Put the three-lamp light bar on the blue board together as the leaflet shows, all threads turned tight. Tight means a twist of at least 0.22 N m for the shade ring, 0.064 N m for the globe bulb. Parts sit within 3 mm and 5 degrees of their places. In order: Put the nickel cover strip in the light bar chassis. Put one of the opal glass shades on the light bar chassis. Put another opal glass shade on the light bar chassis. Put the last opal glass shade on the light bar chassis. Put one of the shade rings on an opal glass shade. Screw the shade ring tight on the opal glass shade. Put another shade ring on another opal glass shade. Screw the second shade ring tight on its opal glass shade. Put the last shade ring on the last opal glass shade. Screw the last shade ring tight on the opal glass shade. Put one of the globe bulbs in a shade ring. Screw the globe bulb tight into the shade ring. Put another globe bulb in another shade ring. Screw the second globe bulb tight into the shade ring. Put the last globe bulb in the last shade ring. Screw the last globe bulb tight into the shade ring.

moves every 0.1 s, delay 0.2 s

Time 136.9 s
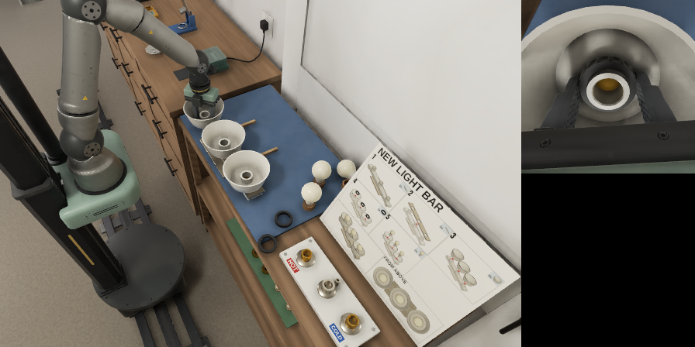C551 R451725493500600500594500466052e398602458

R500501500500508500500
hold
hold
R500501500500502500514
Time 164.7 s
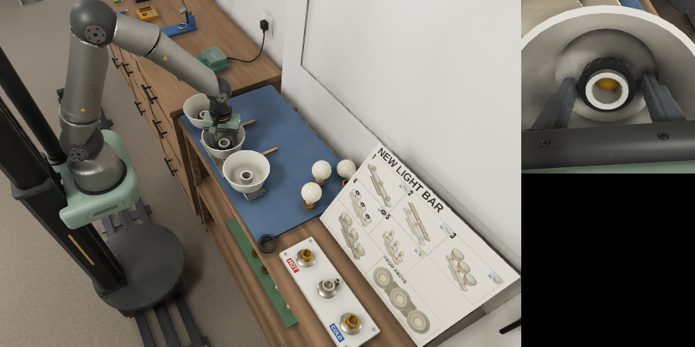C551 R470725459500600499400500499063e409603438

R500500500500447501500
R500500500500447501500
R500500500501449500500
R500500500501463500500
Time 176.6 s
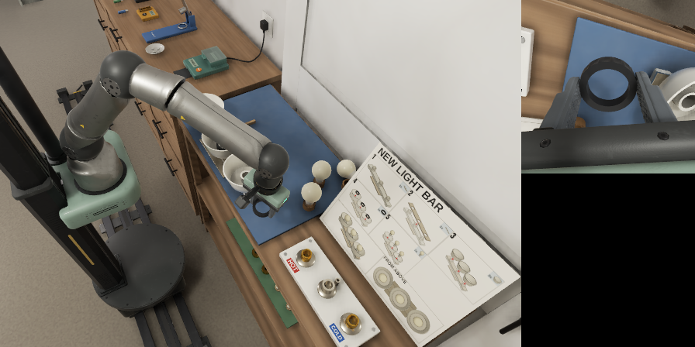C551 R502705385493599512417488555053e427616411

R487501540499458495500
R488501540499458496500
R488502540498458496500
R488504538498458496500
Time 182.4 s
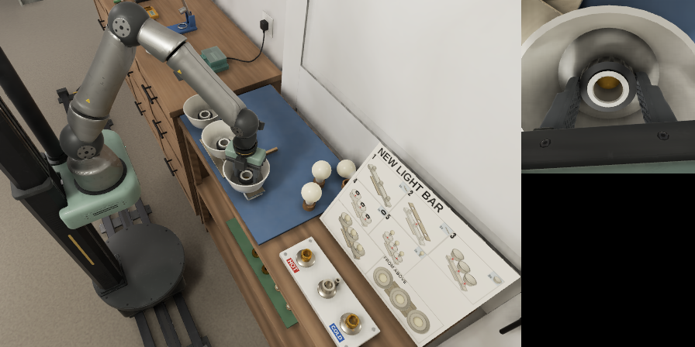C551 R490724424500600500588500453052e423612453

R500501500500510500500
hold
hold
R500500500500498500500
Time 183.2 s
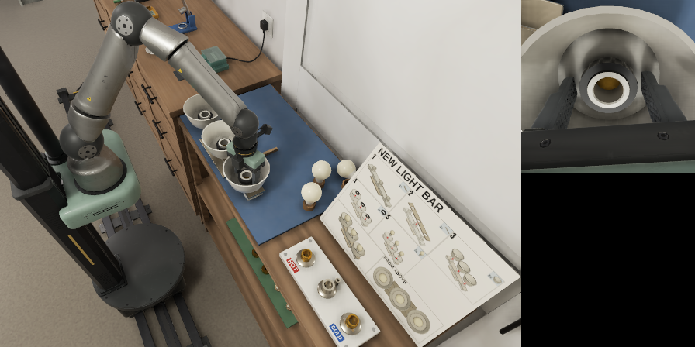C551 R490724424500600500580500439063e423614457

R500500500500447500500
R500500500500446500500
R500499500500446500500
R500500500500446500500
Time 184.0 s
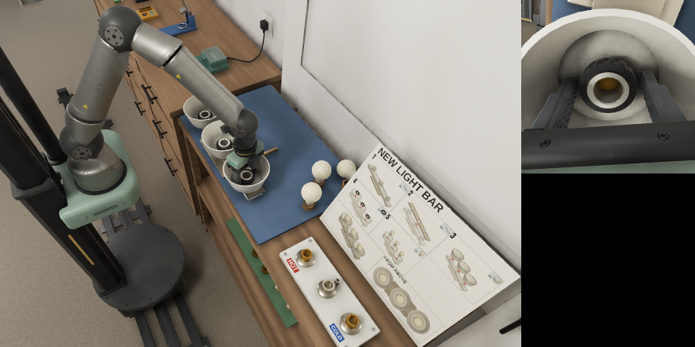C551 R490724424500600500560500580063e421609443

R500500500500446500500
R500500500500447500500
R500500500500447500500
R500500500500446500500
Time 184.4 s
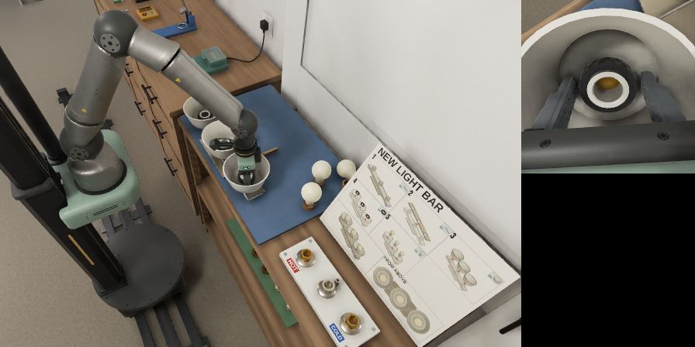C551 R490724424500600500480500598063e421608436

R500500500500446500500
R500500500500446500500
R500500500500447500500
R500500500500446500500
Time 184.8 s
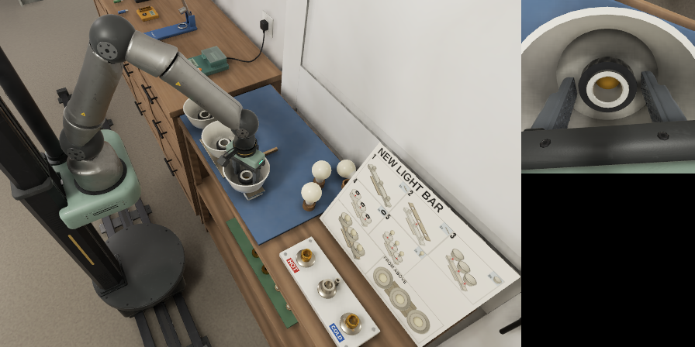C551 R490724424500600500414500552063e420608430

R500500500500446500500
R500500500500449500500
R500500500500464500500
R500500500500480500500
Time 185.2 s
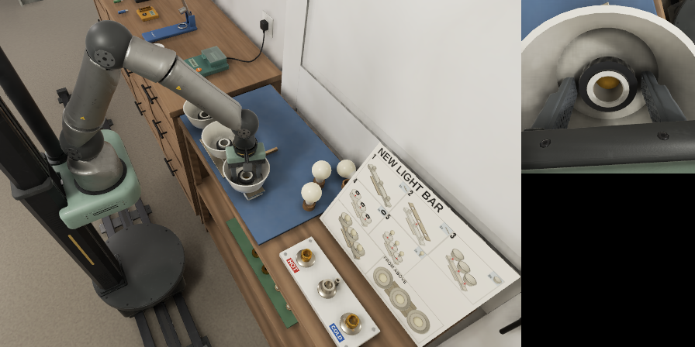C551 R490724424500600500404500472063e420608424

R500500500500491500500
hold
hold
R500500500500501500480
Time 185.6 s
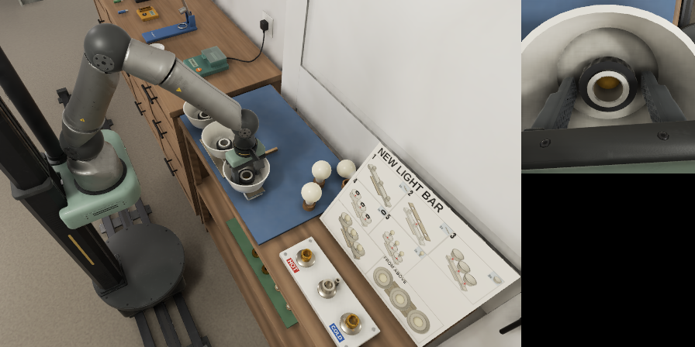C551 R490724424500600500416500446063e420608422

hold
hold
hold
R500500500500502500500
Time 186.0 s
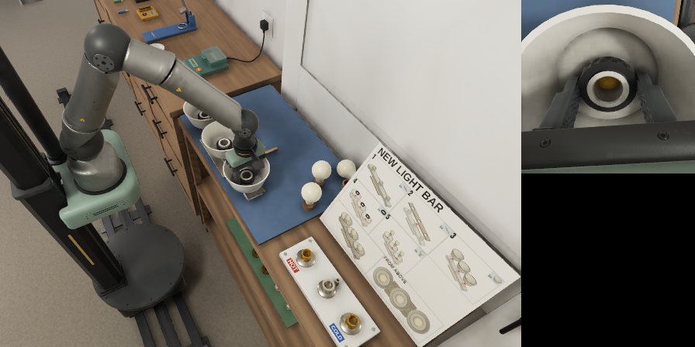C551 R490724424500600500415500447054e420608422

R500500500500513500500
R500500500500526500500
R500500500500539500500
R500500500500549500500
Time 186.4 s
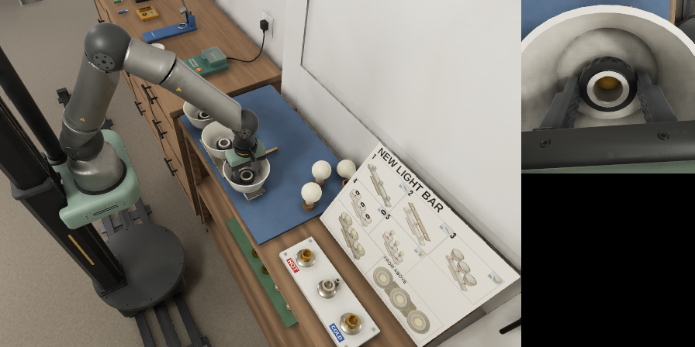C551 R490724424500600500409500459054e420608422

R500500500500553500500
R500500500500554500500
R500500500500554500500
R500500500500554500500
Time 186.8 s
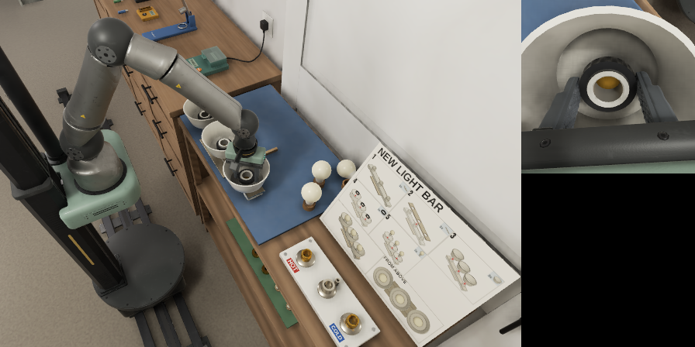C551 R490724424500600500405500532054e420608427

R500500500500554500500
R500500500500554500500
R499500500500553500500
R499500500500553500500
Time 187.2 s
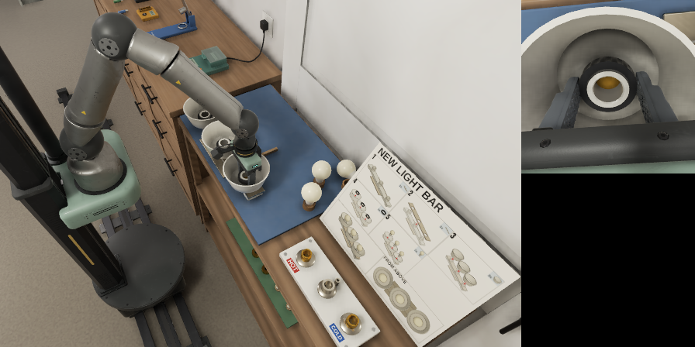C551 R490724424500600500460500592054e421608433

R499500500500554500500e502503518
R499500500500554500500
R499500500500554500500
R499500500500554500500
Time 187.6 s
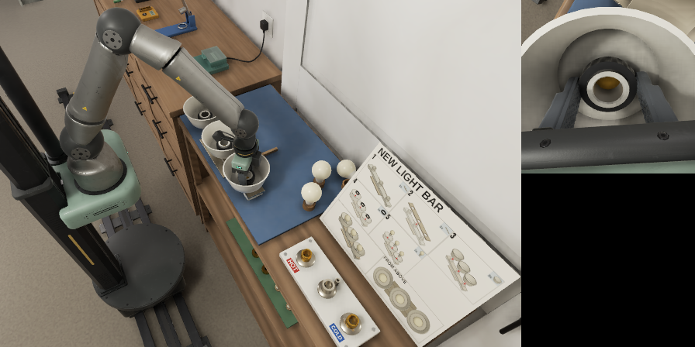C551 R490724424500600500541500591054e421609439

R500500501500554500500
R500500501500554500500
R500500501500554500500
R500500501500553500500
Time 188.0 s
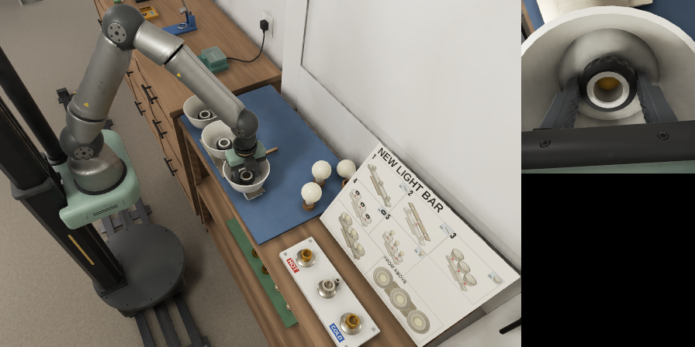C551 R490724424500600500595500531054e422610446

R500500501500553500500
R500500501500551500500
R500500501500537500500
R500500501500520500510
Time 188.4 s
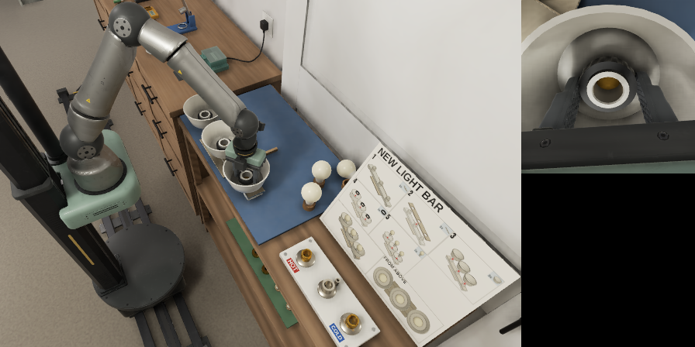C551 R490724424500600500587500451054e423613454

R500500501500509500500
hold
hold
hold
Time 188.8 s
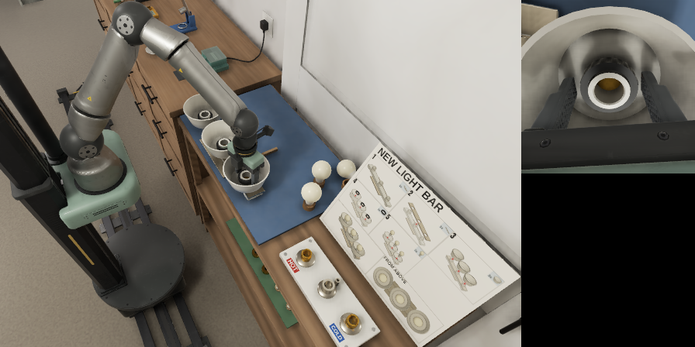C551 R490724424500600500570500428064e423614458

hold
R500500499500487500500
R500500500500472500500
R500500499500460500500
R500500500500451500500
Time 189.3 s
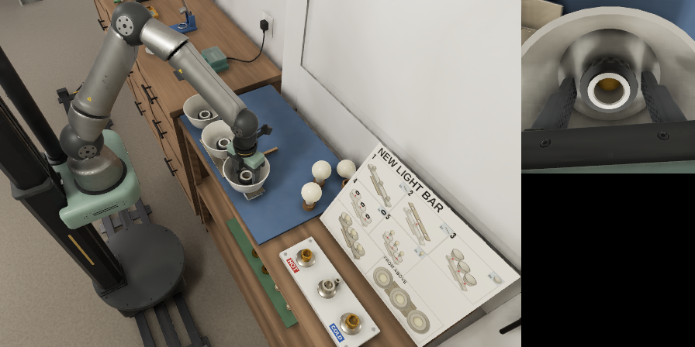C551 R490724424500600500579500439064e423614457

R500500500500447500500
R500500500500446500500
R500500500500446500500
R500500500500446501500
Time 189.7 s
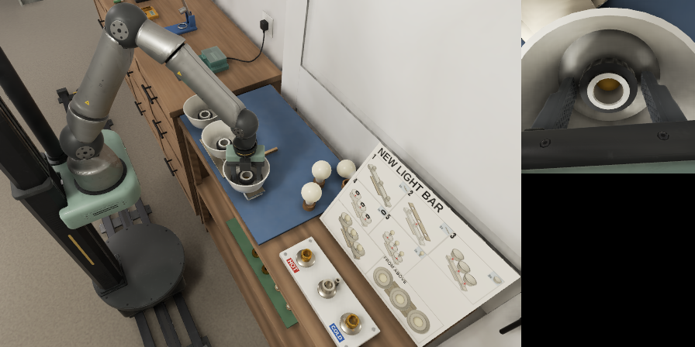C551 R490724424500600500600500510064e422611450

R500499500500446501500
R500500500500447500500
R500500500500447500500
R500500500500446500500
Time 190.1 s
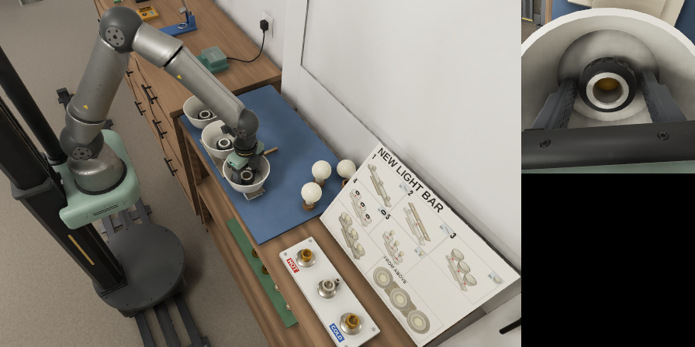C551 R490724424500600500559500580064e422610442

R500500500501446500500
R500500500501447500500
R500500500500447500500
R500500500500446500500
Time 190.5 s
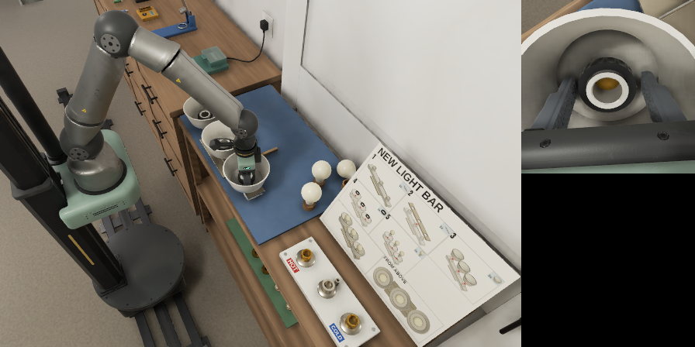C551 R490724424500600500481500598064e421608436

R500500500500446500500
R500500500500446500500
R499500500500446500500
R500500499500447500500
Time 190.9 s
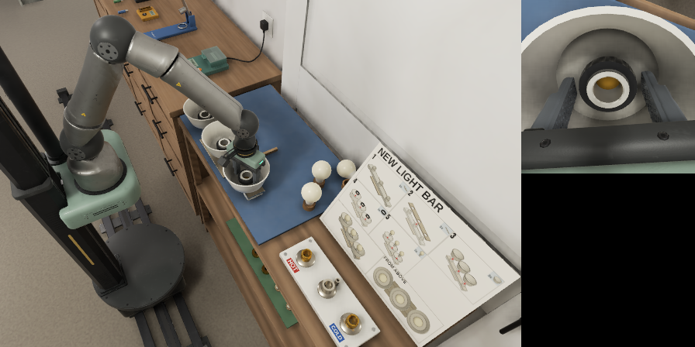C551 R490724424500600500414500552064e420608430

R500500500500446500500
R500500500500449500500
R500500500500464500500
R500500500500480500500
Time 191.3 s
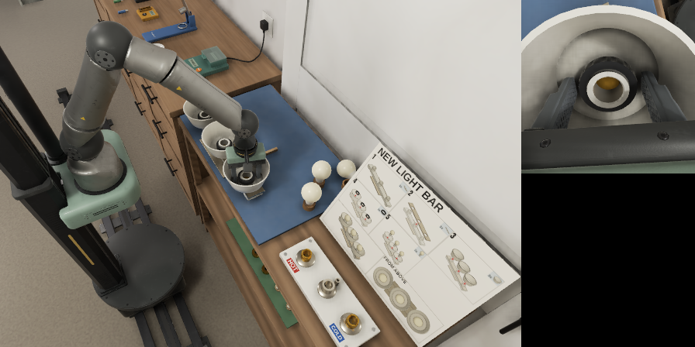C551 R490724424500600500404500472064e420608424

R500500500500491500500
hold
hold
R500500500500501500480
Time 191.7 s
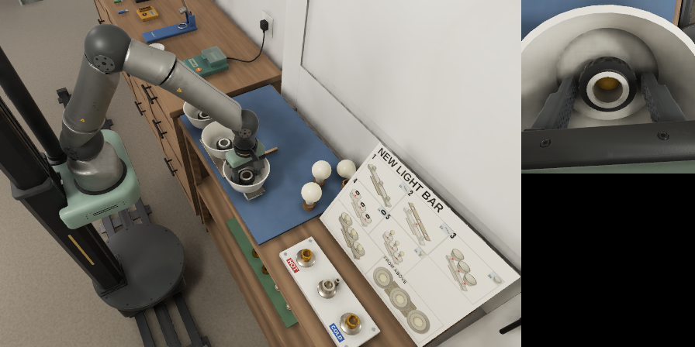C551 R490724424500600500416500446064e420608421

hold
hold
hold
R500500500500502500500
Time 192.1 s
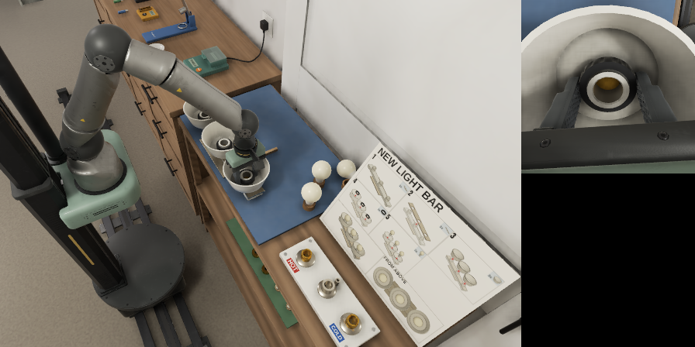C551 R490724424500600500415500447053e420608421

R500500500500512500500
R500500500500526500500
R500500500500540500500
R500500500500549500500
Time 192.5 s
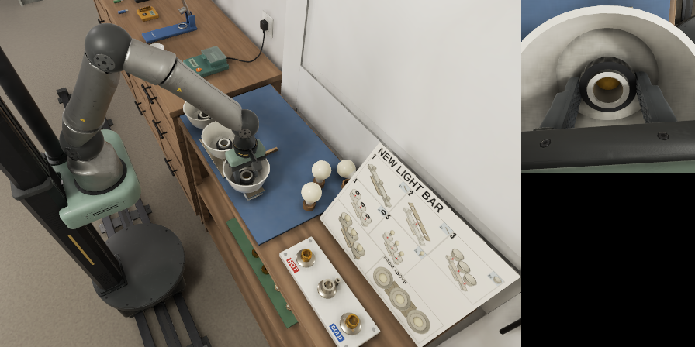C551 R490724424500600500409500459053e420608422

R500500500500553500500
R500500500500554500500
R500500500500554500500
R500500500500554500500
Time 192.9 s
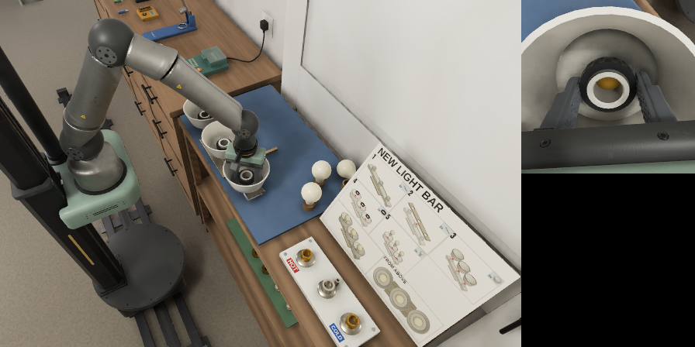C551 R490724424500600500405500532053e420608427

R500500500499553500500
R500500500499554500500e501501518
R500500500500554500500
R500500500499554500500
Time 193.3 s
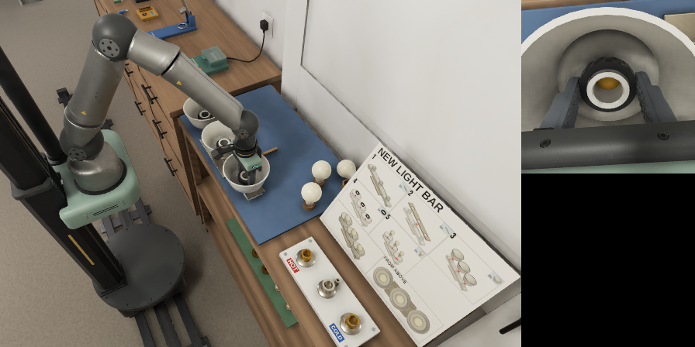C551 R490724424500600500460500592053e421608432

R500500500499554500500
R500500500499554500500
R500500500499553500500
R500500500499553500500
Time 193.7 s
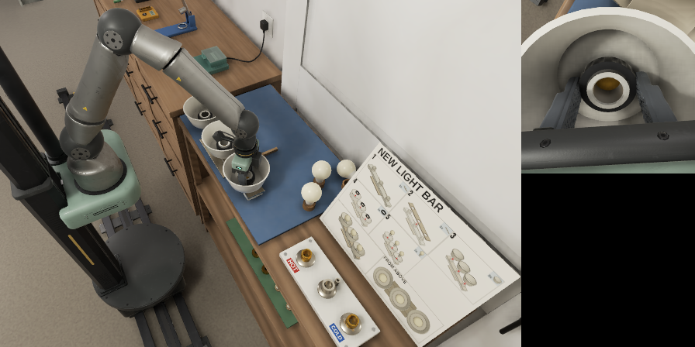C551 R490724424500600500541500591053e421609439

R500500500499554500500
R500500500499554500500
R500500500499554501500
R500500500500554501500
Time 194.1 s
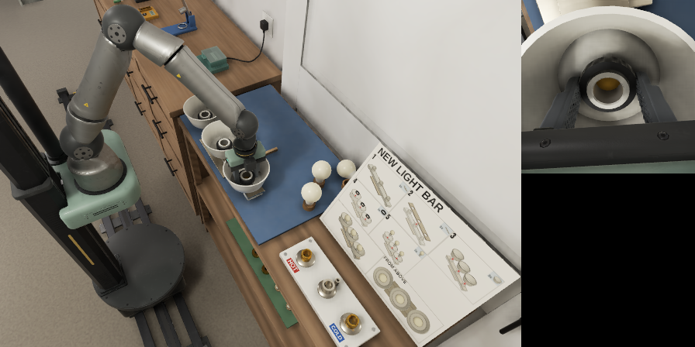C551 R490724424500600500595499531053e422610446

R500500500500554501500
R500500500500551501500
R500500501500536501500
R500500501500520501510
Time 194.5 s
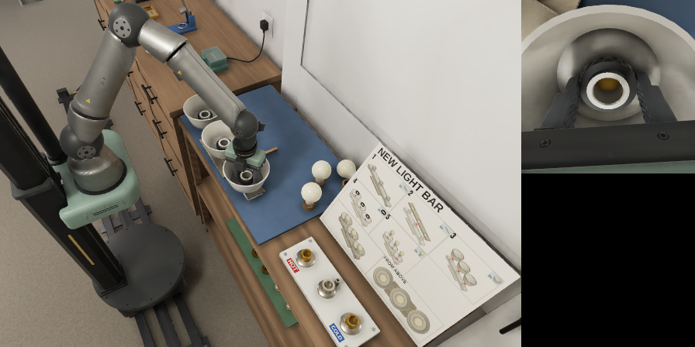C551 R490724424501600500587500451053e423613453

R500500500500509501500
hold
R499501500500500500500
R499500500500498500500
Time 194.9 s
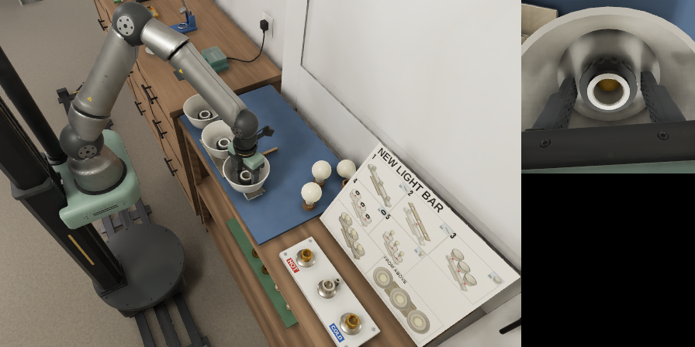C551 R490724424500600500570500429063e424614457

R500500500500487500500
R500500500500474500500
R500500500500461500500
R500500500500450500500
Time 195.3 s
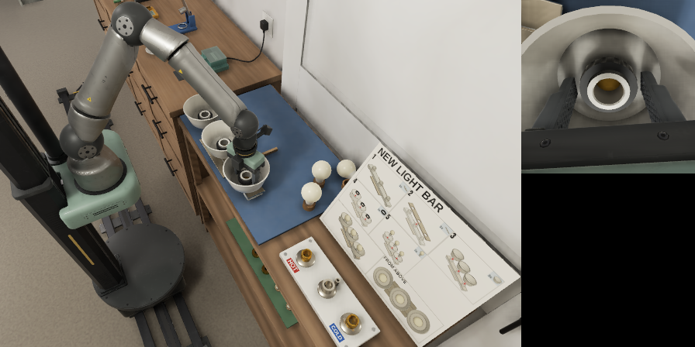C551 R490725424500600500579500439063e423614456

R500500500500446500500
R500500500500446500500
R500500500500447500500
R500500500500446500500
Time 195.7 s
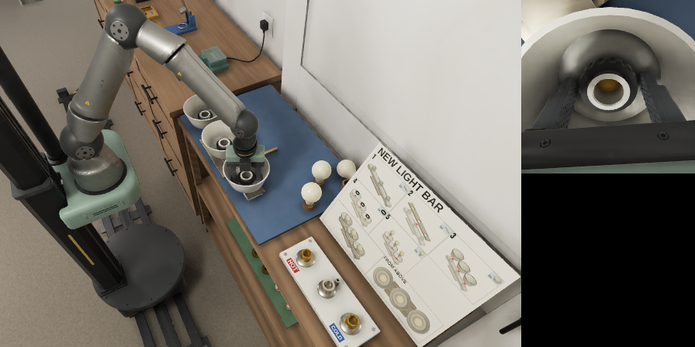C551 R490725424500600500599500510063e422611449

R500499500500446500500
R500500500500446501500
R500500500500446501500
R500500500500447500500
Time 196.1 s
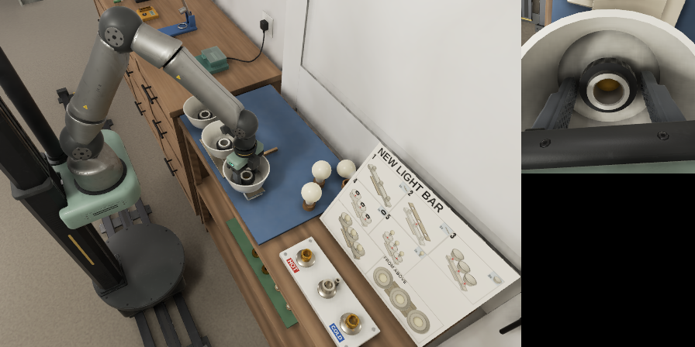C551 R490725424500600500559500580063e421609442

R500500500500447500500
R500500500500446500500
R500500500501446500500
R500500500500446500500
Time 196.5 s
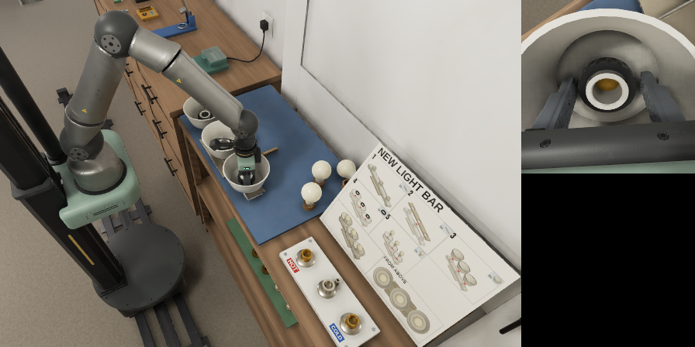C551 R490725424500600499481501598063e421609436

R500500500500446500500
R500500500500446500500
R500500499500447500500
R500500500500446500500
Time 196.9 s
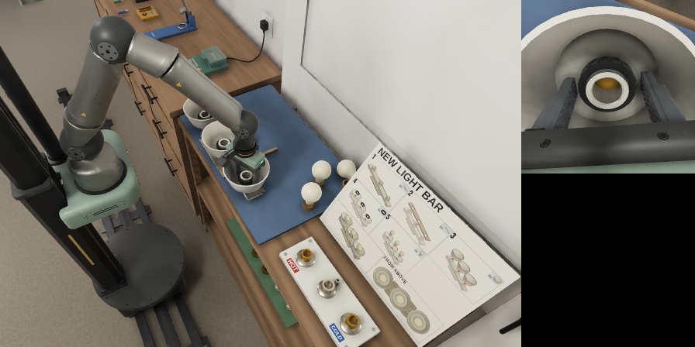C551 R490725424500600500414500551063e421608430

R500500500500446500500
R500500500500447500500
R500500500500447500500e500501490
R500500500500449500500
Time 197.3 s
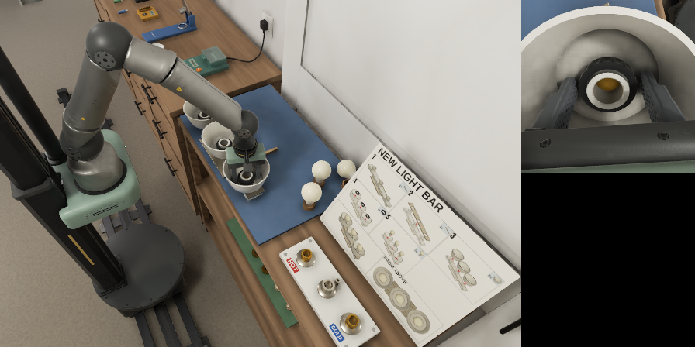C551 R490725424500600500404500471063e420608424

R500500500500463500500
R500500500500480500500
R500500501500491500500
hold
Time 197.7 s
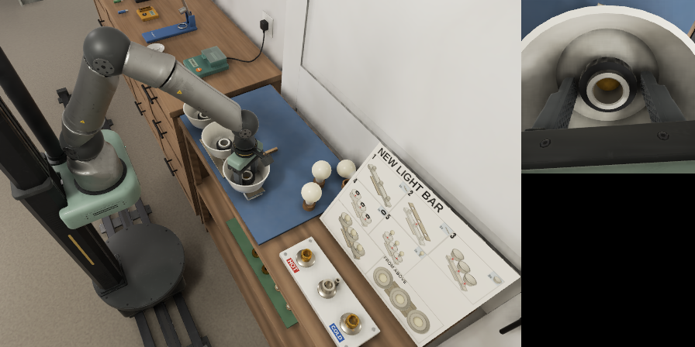C551 R490725424500600500441500419063e420609419

hold
R500500499500501500481
hold
R500500500
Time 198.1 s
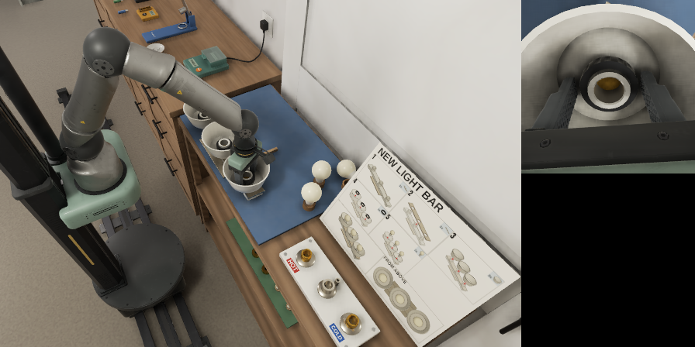C551 R490725424500600500445500416061e420609419

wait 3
R500500500500512500500
R500500500500525500500
R500500500500537500500
R500500500500545500500
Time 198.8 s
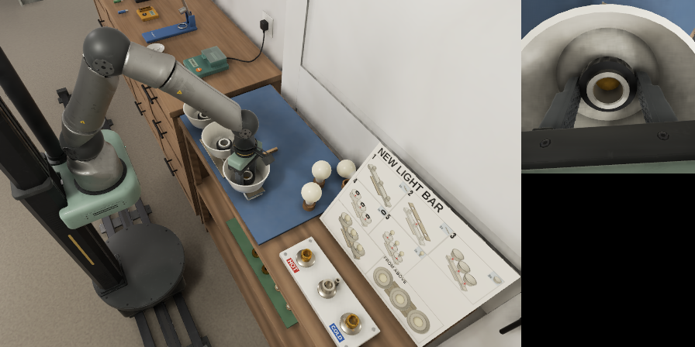C551 R490725424500600500439500421054e420609419

R500500500500549500500
R500500500500550500500
R500500500500550500500
R500500500500550500500
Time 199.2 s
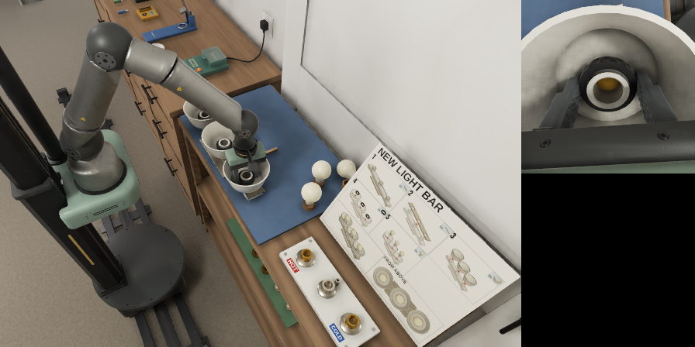C551 R490725424500600500403500475054e420608424

R500500500500550500500
R500500500500550500500
R500500500500549500500
R500500500500549500500
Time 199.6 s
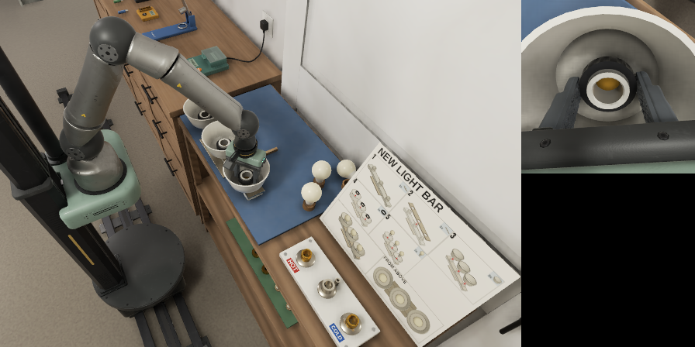C551 R490725424500600500413500550054e421608429

R500500500500550500500
R500500500500550500500
R499500500500550500500
R499500500500550500500
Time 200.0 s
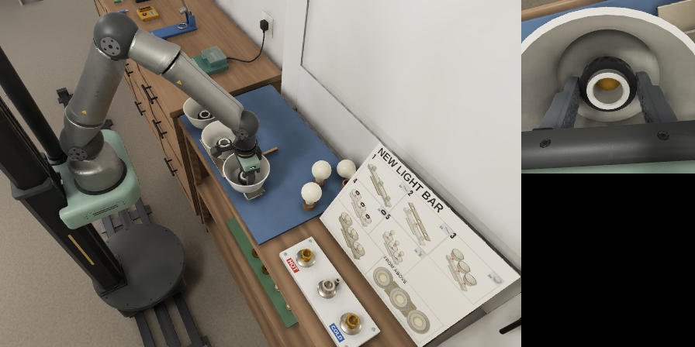C551 R490725424500600500472500596054e421609434

R499500500500550500500
R499501500500550500500
R500501500500550500500
R500501500500549500500
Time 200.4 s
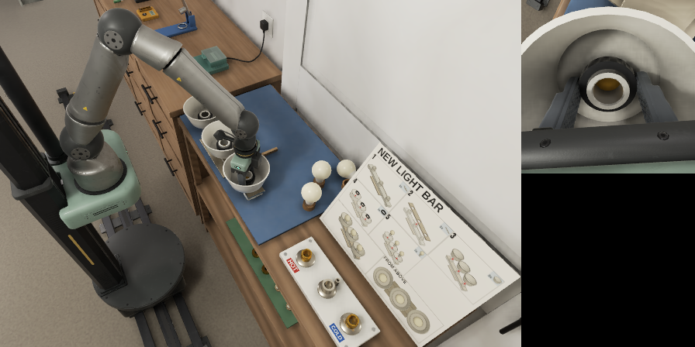C551 R490725424500600500547500588054e422609440

R500501501500549500500
R500501501500550500500e502505520
R500501501500550500500
R500501501500550501500
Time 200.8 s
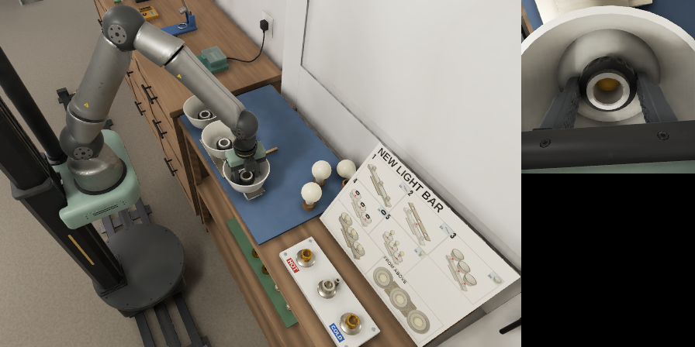C551 R490725424500600500595500531054e422611446

R500501501500550501500
R500501501500548500500
R500500501500539500500
R500500501500530501500
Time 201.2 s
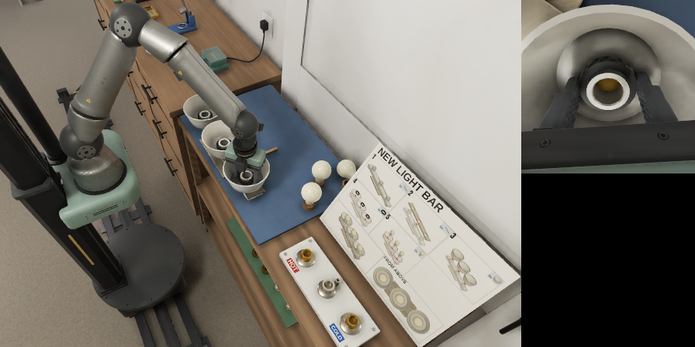C551 R490725424500600500589500455054e423613455

R500500501500523501500
R500500501500519500500
R500500501500515500500
R500500500500512500500
